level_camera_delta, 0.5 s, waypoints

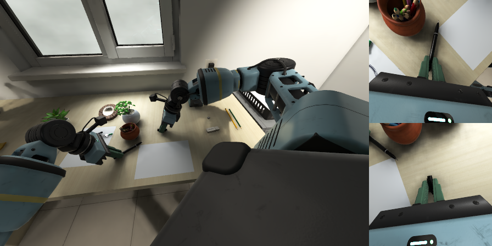R -105 415 419, -43 90 -1, -3 0 100, 13. L -256 415 281, 36 87 32, 67 0 -74, 9. Camera 433, 0 67 74, 100 0 0

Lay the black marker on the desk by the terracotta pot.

R500504500500500501523 L501506500500500500527
